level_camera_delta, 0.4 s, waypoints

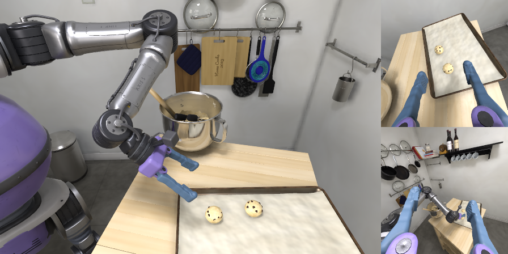R -363 -62 272, 87 7 49, 43 41 -81, 100. L -6 401 374, 76 65 -5, -7 0 -100, 78. Camera 551, -1 56 83, 100 1 0

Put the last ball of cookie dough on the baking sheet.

done
